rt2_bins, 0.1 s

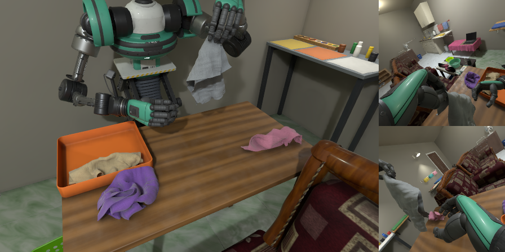R 523 -83 171, -4 99 -15, 100 5 8, 39, tips 15 20 124, 21 73 126, 4 74 125, -12 75 122, -28 77 109. L 565 37 384, 3 -33 -94, -84 51 -21, 0, tips 15 -42 123, 21 -56 126, 4 -56 124, -13 -51 122, -28 -53 109. Base. Camera 1140 -333 541, -73 38 -56, 46 89 1

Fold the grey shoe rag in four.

0 128 131 129 135 130 129 155 128 128 128 128 128 128 128 127 128 128 128 128 128 128 128 129 127 132 128 128 117 255 128 128 128 128 128 128 128 128 128 128 128 128 128 128 128 128 128 128
